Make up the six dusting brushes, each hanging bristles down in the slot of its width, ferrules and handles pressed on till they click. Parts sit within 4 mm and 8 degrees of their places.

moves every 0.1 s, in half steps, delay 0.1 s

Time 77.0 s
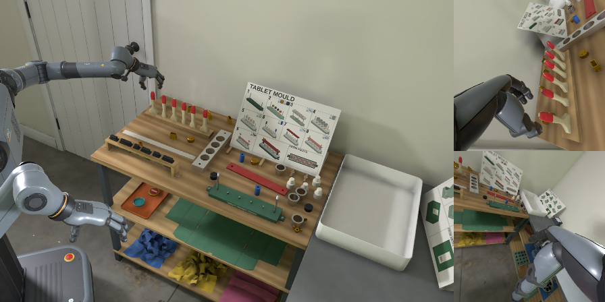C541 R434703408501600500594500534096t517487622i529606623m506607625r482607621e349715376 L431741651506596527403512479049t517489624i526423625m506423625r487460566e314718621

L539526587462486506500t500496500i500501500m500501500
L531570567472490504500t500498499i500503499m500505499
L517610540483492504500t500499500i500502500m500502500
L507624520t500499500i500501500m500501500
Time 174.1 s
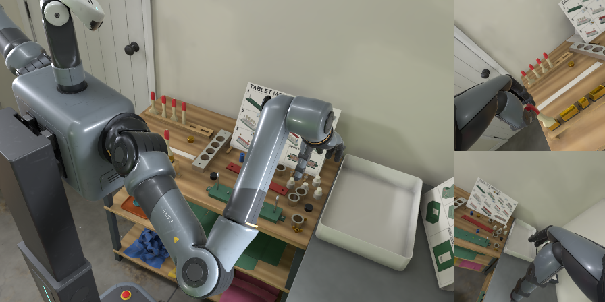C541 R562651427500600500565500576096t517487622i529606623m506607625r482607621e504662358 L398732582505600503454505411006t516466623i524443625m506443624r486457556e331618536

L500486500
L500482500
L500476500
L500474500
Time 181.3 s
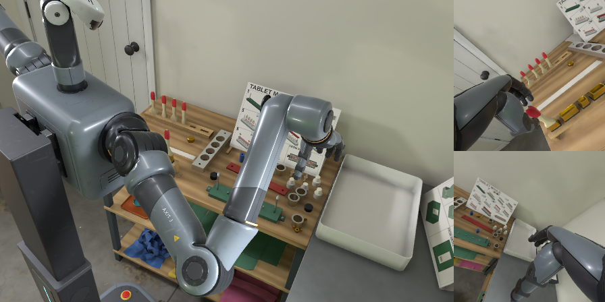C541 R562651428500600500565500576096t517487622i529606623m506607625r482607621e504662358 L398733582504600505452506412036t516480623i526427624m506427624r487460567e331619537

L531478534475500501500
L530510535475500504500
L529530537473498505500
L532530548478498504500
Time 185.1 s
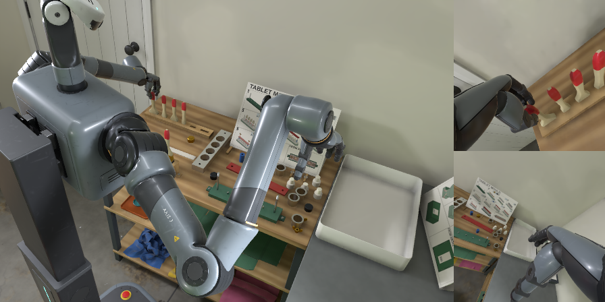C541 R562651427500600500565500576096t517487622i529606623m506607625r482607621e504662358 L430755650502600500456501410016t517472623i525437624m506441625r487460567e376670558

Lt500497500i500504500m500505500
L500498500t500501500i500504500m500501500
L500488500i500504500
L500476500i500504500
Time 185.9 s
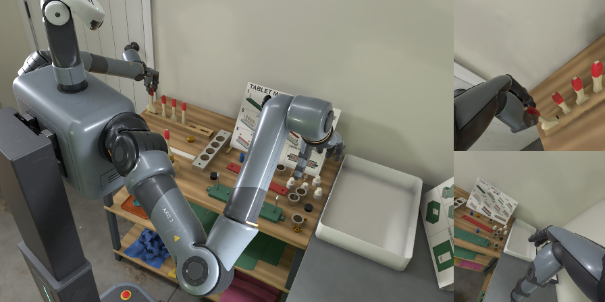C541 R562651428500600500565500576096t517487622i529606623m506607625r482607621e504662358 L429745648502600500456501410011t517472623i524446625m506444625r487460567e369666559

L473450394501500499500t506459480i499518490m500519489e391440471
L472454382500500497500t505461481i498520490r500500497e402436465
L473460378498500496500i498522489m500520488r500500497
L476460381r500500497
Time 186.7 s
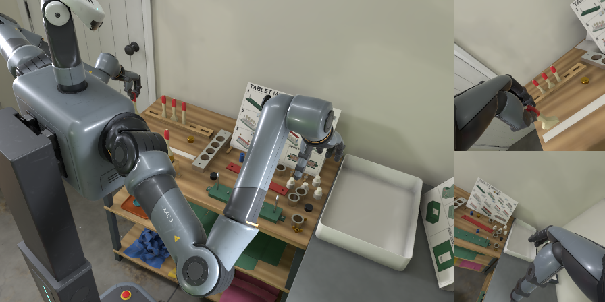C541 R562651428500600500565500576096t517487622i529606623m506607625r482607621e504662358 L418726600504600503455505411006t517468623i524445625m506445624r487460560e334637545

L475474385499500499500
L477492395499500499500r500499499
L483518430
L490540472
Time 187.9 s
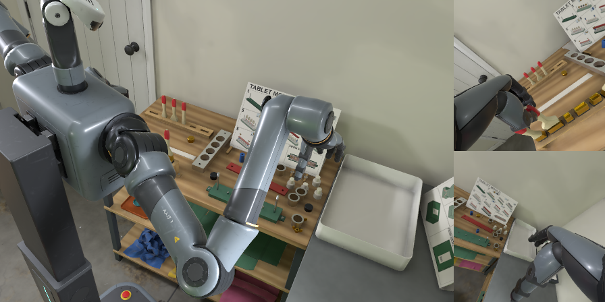C541 R562651427500600500565500576096t517487622i529606623m506607625r482607621e504662358 L412727575505600503456505411006t517468623i524445624m506445624r487458557e332621539

L500520503
L500512500501500501500
L501508499
L501506499
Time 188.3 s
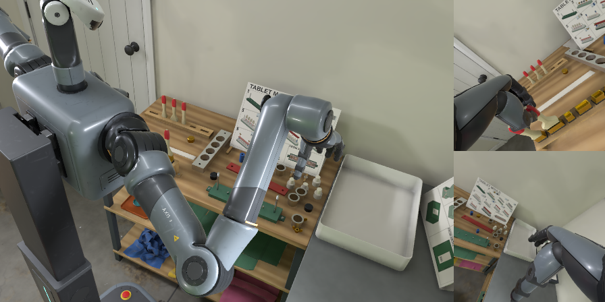C541 R562651428500600500565500576096t517487622i529606623m506607625r482607621e504662358 L412730576504600505456506411006t517468623i524445624m506445624r487458557e331626540

L500506500
L500508500
L500508500
L500506500
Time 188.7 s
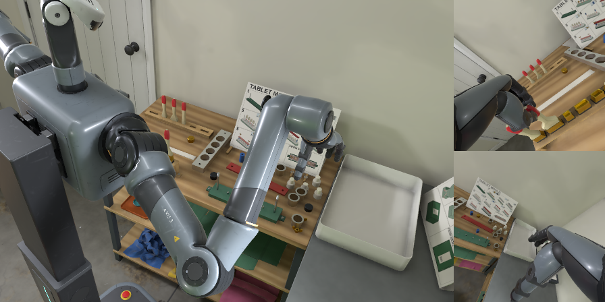C541 R562651427500600500565500576096t517487622i529606623m506607625r482607621e504662358 L412732576504600505455506411006t517468623i524445624m506445624r487458557e331628540

hold
hold
hold
hold
L499508499
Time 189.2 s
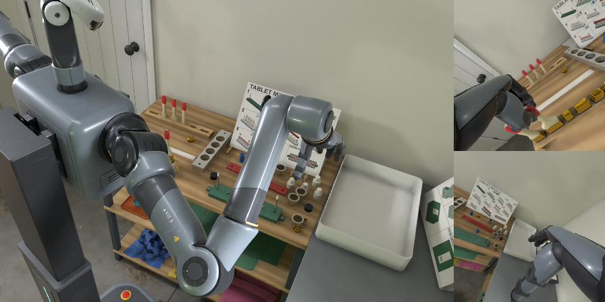C541 R562651427500600500565500576096t517487622i529606623m506607625r482607621e504662358 L412733576504600505456506411006t517468623i524445625m506445624r487458557e330629540

L499516499
L500522500
L500524500
L497528497
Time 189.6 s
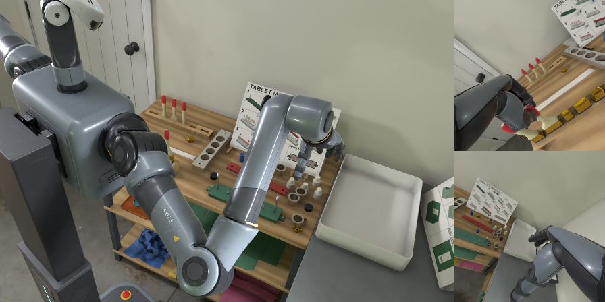C541 R562651427500600500565500576096t517487622i529606623m506607625r482607621e504662358 L412735576504600505456507411006t517468623i524445624m506445624r487458557e330632540

L497536497
L496536499
R500500508 L497532500
L499508504497500500500
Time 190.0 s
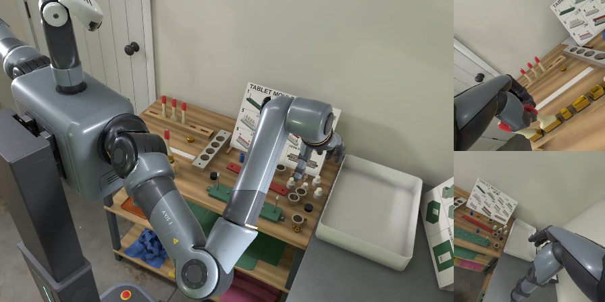C541 R562651426500600500565499576096t517487622i529606623m506607625r482607621e504662358 L412738575504600506455507411006t516468623i524445624m506446624r487458557e330636540

R500498506 L497488500
L497478497t507461481i498521490r500499499
L500472497
L501474499
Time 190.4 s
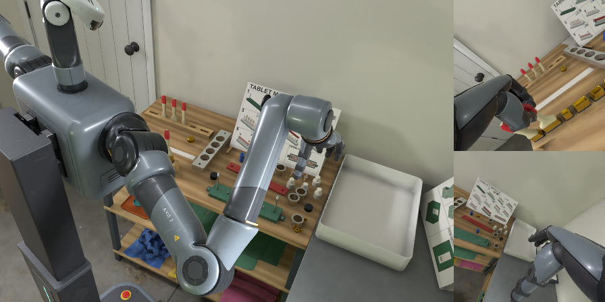C541 R562651428500600500565500576096t517487622i529606623m506607625r482607621e504662358 L412735576504600505455506411006t515468623i524445625m506445624r486457557e330633540

L500480500
L499490501
hold
hold
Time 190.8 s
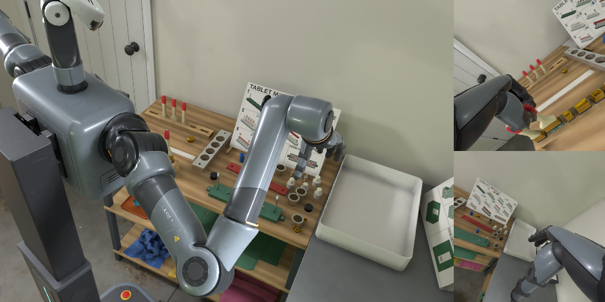C541 R562651427500600500565500576096t517487622i529606623m506607625r482607621e504662358 L412732576504600505455506411006t515468623i524445625m506445624r486457556e331628540

hold
hold
hold
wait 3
L501508499
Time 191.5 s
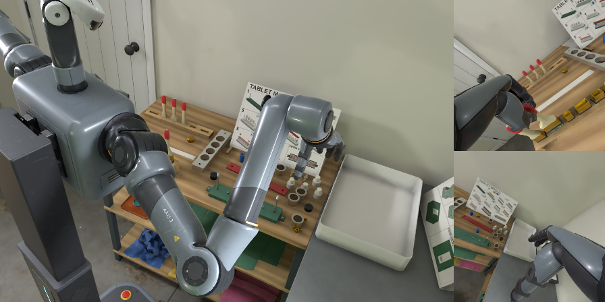C541 R562651428500600500565500576096t517487622i529606623m506607625r482607621e504662358 L412732576504600505455506411006t515468623i524445625m506445624r486457556e331628540

L501520499503498500500
L500524500
L500524500
L500520500
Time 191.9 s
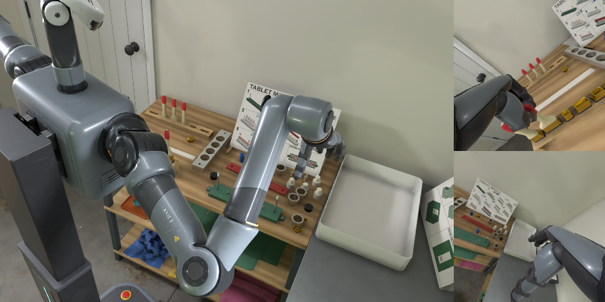C541 R562651427500600500565500576096t517487622i529606623m506607625r482607621e504662358 L412736576504600506456507410006t515468623i524445625m506445624r486457556e330633540

L499514501
L500506500
hold
hold
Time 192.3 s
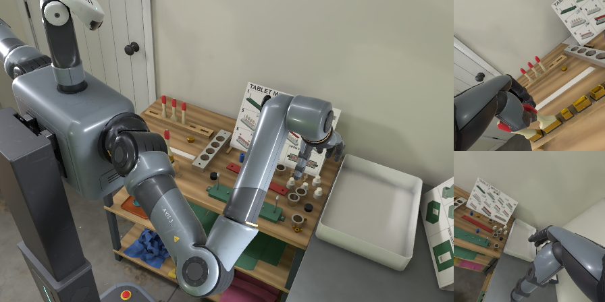C541 R562651427500600500565500576096t517487622i529606623m506607625r482607621e504662358 L412738576504600506456507410006t515468623i524445625m506445624r486457556e329636540

hold
Lt503479493i499511496m500510495
Lt500501500i500501500m500501500
Li500499500m500499500
L500506500t500501500i500498500m500498500
Lt500501500i500498500m500498500
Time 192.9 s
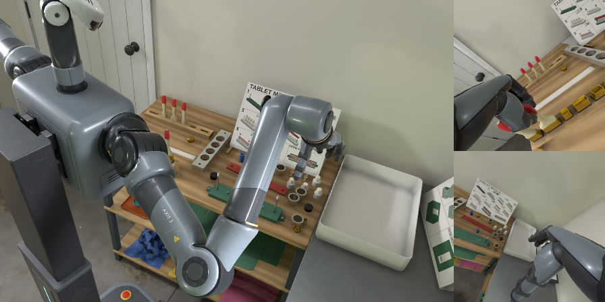C541 R562651427500600500565500576096t517487622i529606623m506607625r482607621e504662358 L412738576504600506456507410010t515471623i524444625m506444625r486457556e329636540

Li500497500m500498500
Lt501507500i501490500m500490500r500502504
Lt501511500i501485500m500485500r500503506
Lt501508500m500487500r500503507
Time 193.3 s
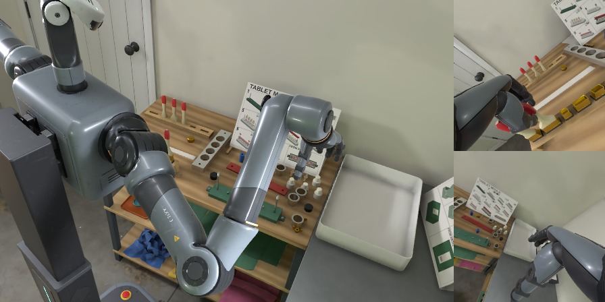C541 R562651427500600500565500576096t517487622i529606623m506607625r482607621e504662358 L412739576504600506456507410021t516475623i525437625m506437624r487458558e329637540

Lt501503500r500501506
R500500500 Lr500500504
hold
L499498499r500500501
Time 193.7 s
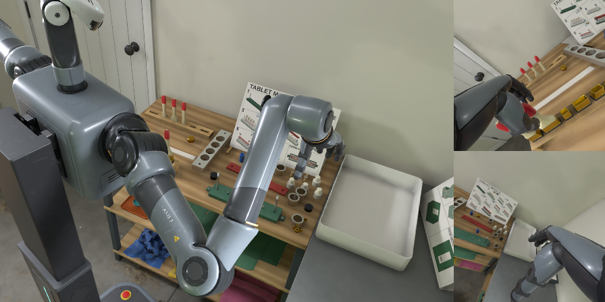C541 R562651427500600500565500576096t517487622i529606623m506607625r482607621e504662358 L412739576504600506456507410036t517480623i526427625m506427625r487460565e329637540

L499496499r500500501
L500482500
L500458500
L508444515496500502500
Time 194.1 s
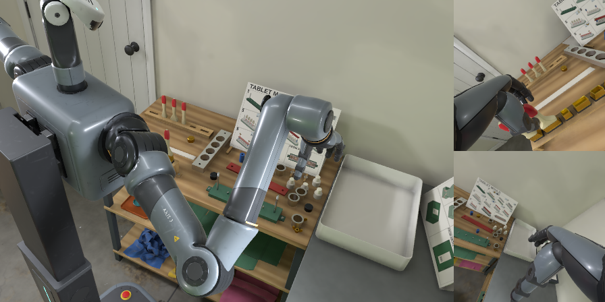C541 R562651427500600500565500576096t517487622i529606623m506607625r482607621e504662358 L412737576504600506456507410036t517480623i526427625m506427625r487460566e330635540

L522444539489500503500
L536470568482500505500
L547508594479500505500e521576536
L554532609482500505500e538600551
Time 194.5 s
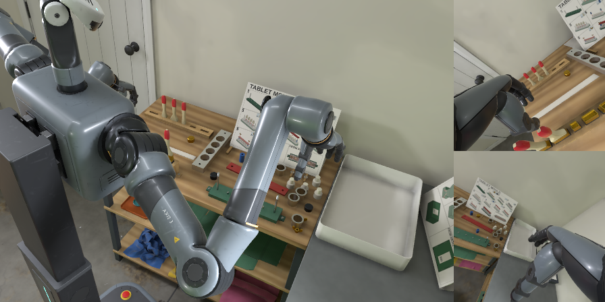C541 R562651427500600500565500576096t517487622i529606623m506607625r482607621e504662358 L417727585501600497456498410036t517480623i526427625m506427625r487460567e332629541

L555534615489502503500
L552528615496502504500
L549524615499500504500
L548516617504498501500
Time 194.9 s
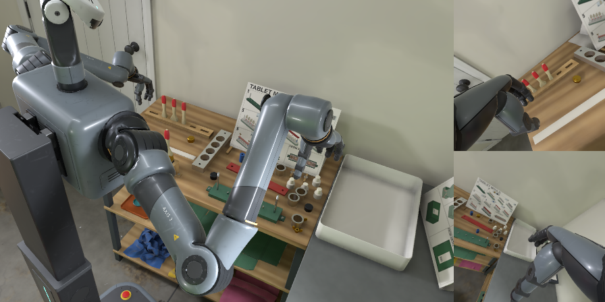C541 R562651428501600500565500576096t517487622i529606623m506607625r482607621e504662358 L429734610498599488455489411036t517480623i526427625m506427625r487460567e342649551

R500500497 L548512620510498498500
R500500500 L543516616515500498500
L540524610517500496500
L529536584515498498500
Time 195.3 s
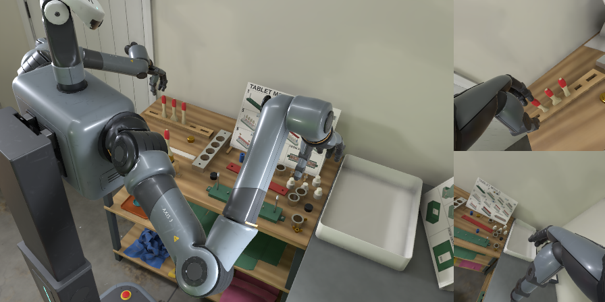C541 R562651427500600500565500576096t517487622i529606623m506607625r482607621e503662358 L440737635500600494455495411036t517480623i526427625m506427625r487460567e361661558

L515546546510498498500
L502542515
L496522502
L494508500
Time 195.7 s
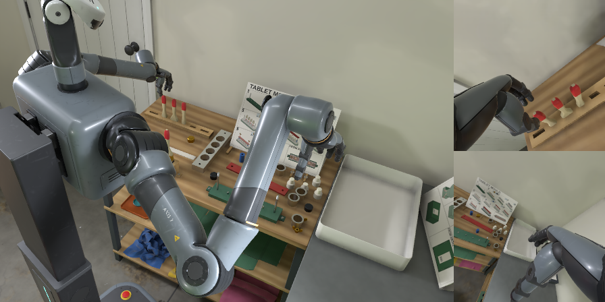C541 R563651427500600500565500576096t517487622i529606623m506607625r482607621e503662358 L444744644501600499455499410036t517480623i526427625m506427625r487460567e374668559

L497502500503500500500
hold
hold
R500500500 L500516500t500495500i499506499m500505500e507502501
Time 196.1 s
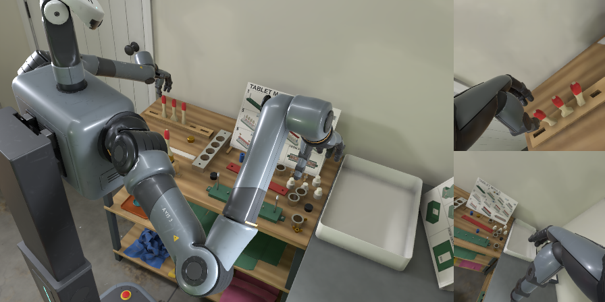C541 R562651427500600500565500576096t517487622i529606623m506607625r482607621e504662358 L443745644501600500456501410036t517480623i526427625m506427625r487460567e374669558

L499532501
L499538501i499506500m500505500
L500534500t500496500i500504500m500505500
L499528499i500504500m500505500
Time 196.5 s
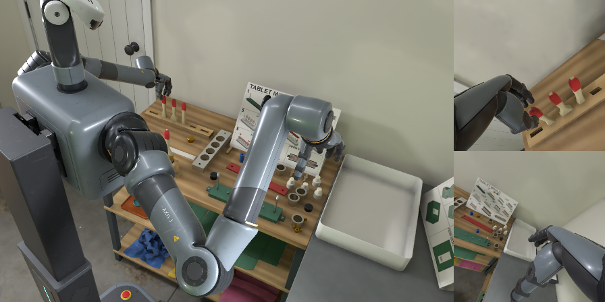C541 R562651427500600500565500576096t517487622i529606623m506607625r482607621e504662358 L443751644501600500456501410027t517475623i525433624m506432625r487460567e377671558

L500518500t500497500i500505500m500505500
Lt500496500i500504500m500505500
Li500504500m500505500
Lt500496500i500505500m500505500
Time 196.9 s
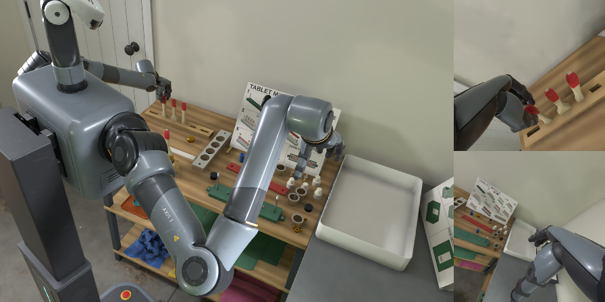C541 R562651427500600500565500576096t517487622i529606623m506607625r482607621e504662358 L443755644501600500456501410017t517472623i525438625m506438625r487460567e379673557

Lt500496500i500505500m500505500
Lt500496500i500505500m500505500
Lt500494499i500503499m500503499
L499490499t502478492i499510496m500510495r500500498
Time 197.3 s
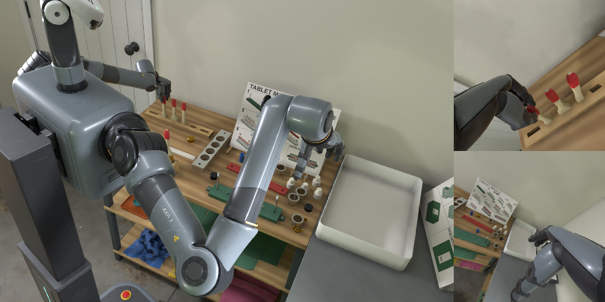C541 R562651427500600500565500576096t517487622i529606623m506607625r482607621e504662358 L443755644501600500456501410010t517470624i524443625m506443625r487460567e379673557

L499476499t505464483i499517492m500516490r500500497
L499458499t506461479i498520490m500518488
L504446490503500500500t506461479i498521490m500520488r500500497
L508432464511498497500t506461480i498522490r500500497
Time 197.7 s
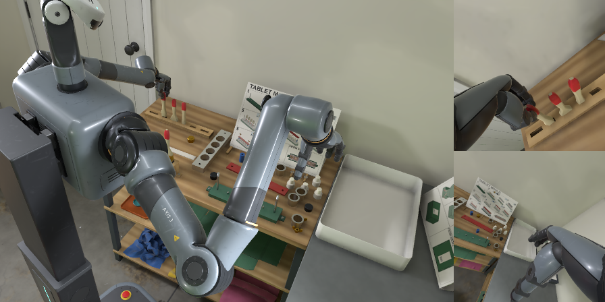C541 R562651428500600500565500576096t517487622i529606623m506607625r482607621e504662358 L443748643501600501456501410006t517466623i524443624m506444624r487460564e376671558

L514426434518500492500t506462480r500500497
L514428407518500489500r500500497
L514442390512500492500e423478478
L512454383505502494500r500499497e437476480
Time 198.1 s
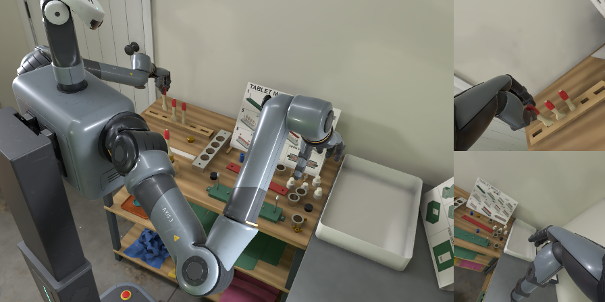C541 R562651427500600500565500576096t517487622i529606623m506607625r482607621e504662358 L446735631506599511457513411006t517466623i524443625m506444624r487460560e359667556

L512462381501502496500e451478482
L512464381498500496500e458478483
L510464379498500496500r500499499
L509466378497502497500
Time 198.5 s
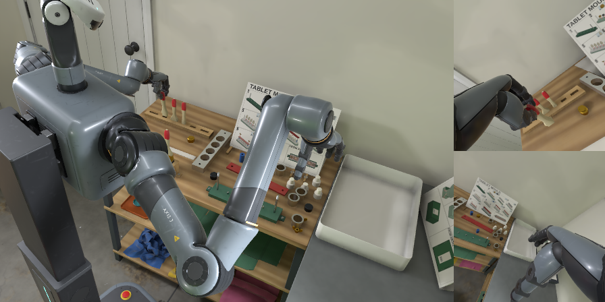C541 R562651427500600500565500576096t517487622i529606623m506607625r482607621e504662358 L448724603510598515457518412006t517466623i524443625m506444624r487459557e347662552

L509468378494502497500
L503478378490500502500
L496490377486500506500e493496496
L492508384485502508500
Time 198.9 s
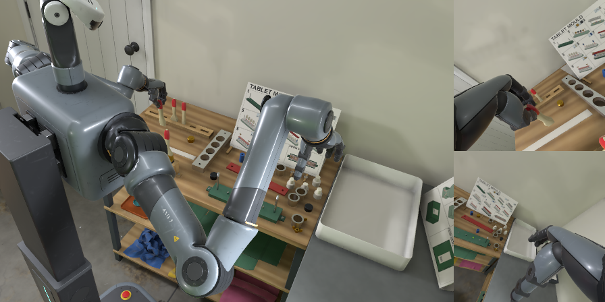C541 R562651427500600500565500576096t517487622i529606623m506607625r482607621e504662358 L449718580511599512457516411006t517466623i524443625m506444624r487458557e342660549

L493522398486502509500
L494538435490500507500
L497544473
L500532494
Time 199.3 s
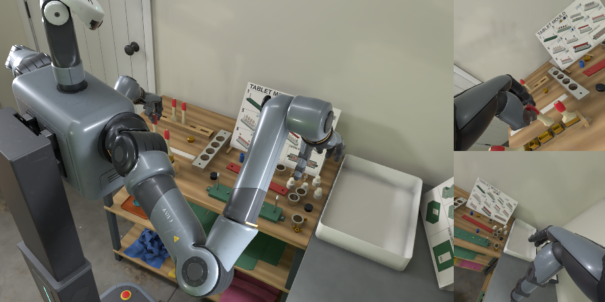C541 R562651427500600500565500576096t517487622i529606623m506607625r482607621e504662358 L447722560506600504456506411006t517466623i524443625m506444624r487458557e343664548

hold
hold
L500500500
L500502500
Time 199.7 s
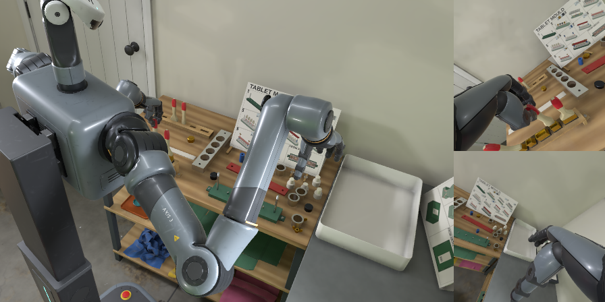C541 R562651427500600500565500576096t517487622i529606623m506607625r482607621e504662358 L447726559506600503456505410006t517466623i524443625m506444624r487458557e343667547

L499512501497504500500
L497522503497506500500
L497520503
L499514501500502500500
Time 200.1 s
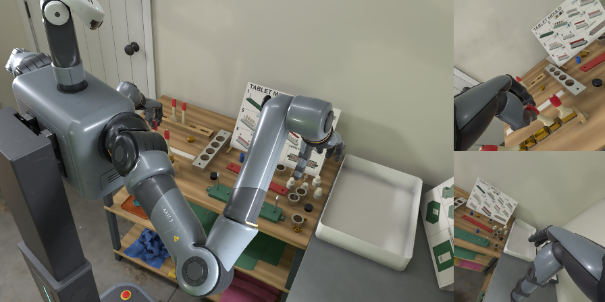C541 R562651427500600500565500576096t517487622i529606623m506607625r482607621e504662358 L446729559506600502454504411006t517466623i524443625m506444624r487458557e343667547

L500508500
L501506499
L501506499
L500508500
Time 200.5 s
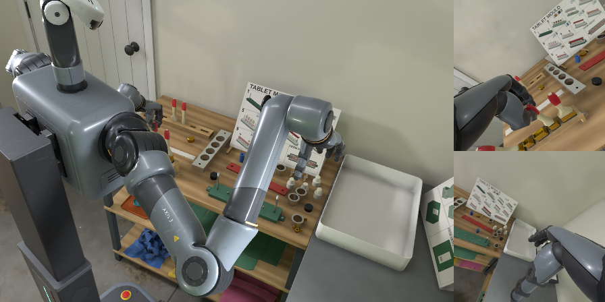C541 R562651427500600500565500576096t517487622i529606623m506607625r482607621e504662358 L446731559506600502453504412006t517466623i524443625m506444624r487458557e343668546

L497508500
L497506500
L500504500
hold
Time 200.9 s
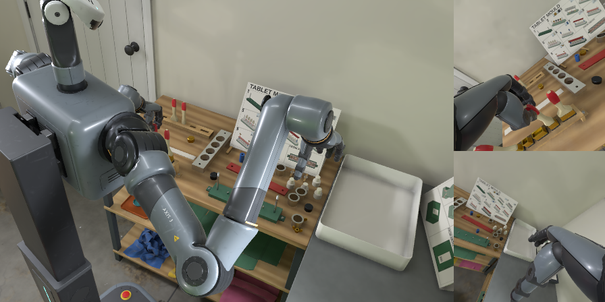C541 R562651427500600500565500576096t517487622i529606623m506607625r482607621e504662358 L446733559506600502453504412006t517466623i524443625m506444624r487458557e343668546

hold
hold
L500506500
L499516499
L499522499
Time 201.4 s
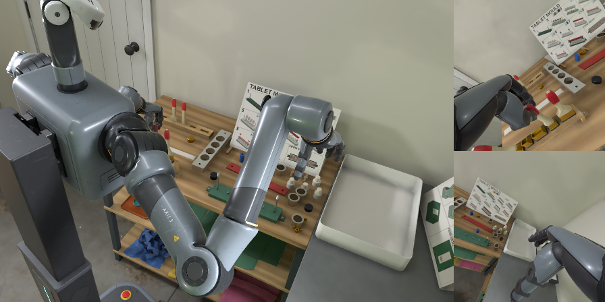C541 R562651427500600500565500576096t517487622i529606623m506607625r482607621e504662358 L446734559506600502453504412006t517466623i524443625m506444624r487458557e343669546

L500522500
L497528500e503506500
L497534500
L496534502
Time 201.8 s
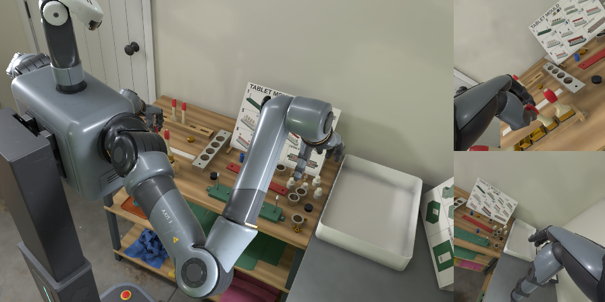C541 R562651427501600500565499576096t517487622i529606623m506607625r482607621e504662358 L447735559507600503453506412006t517466623i524443625m506444624r487458557e343670545

L494532500
L493520502
L494506500
L496496502
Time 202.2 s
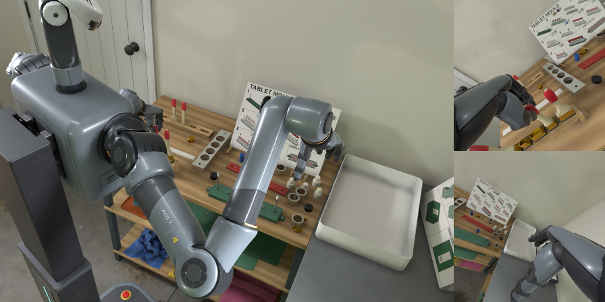C541 R562651427500600500565499576096t517487622i529606623m506607625r482607621e504662358 L447735559506600503453505412006t517466623i524443625m506444624r487458557e343670546

L499488501
L500480500
L499480499
L499488499
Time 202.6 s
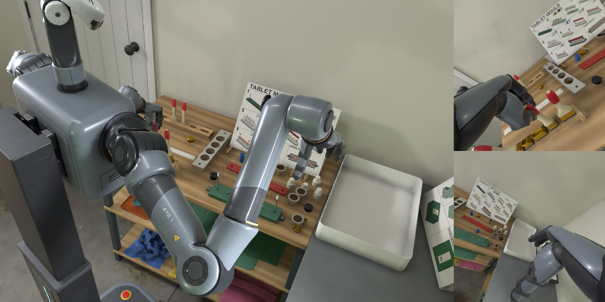C541 R562651428500600500565500576096t517487622i529606623m506607625r482607621e504662358 L446733559506600502453504412006t517466623i524443625m506444624r487458557e343669546

L500496500
hold
hold
L501506499500504500500
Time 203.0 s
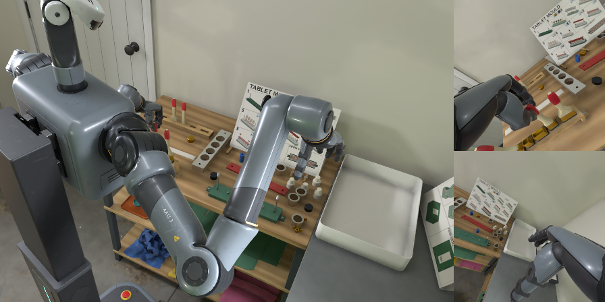C541 R562651427500600500565500576096t517487622i529606623m506607625r482607621e504662358 L446732559506600502453504412006t517466623i524443625m506444624r487458557e343668546

L500510497501506499500
L499510499
L500508500
L500510500
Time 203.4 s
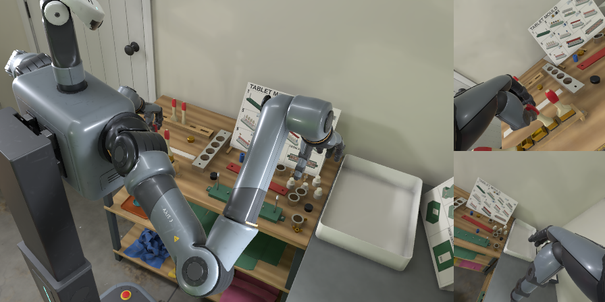C541 R562651427500600500565500576096t517487622i529606623m506607625r482607621e504662358 L446734559506600502451505413006t517466623i524443625m506444624r487458557e342668546

L500512500
L500508500
hold
hold
